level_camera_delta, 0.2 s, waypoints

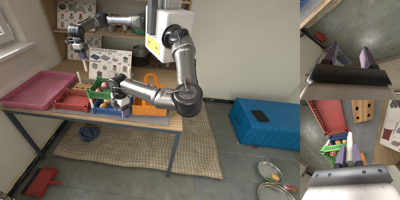R -460 453 1016, -1 100 0, 13 0 99, 17. L -131 554 580, 0 100 0, 68 0 -74, 61. Base. Camera 813, 2 63 77, 100 -4 0

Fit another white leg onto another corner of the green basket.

R545479477500500499492 L500500500 B500500500
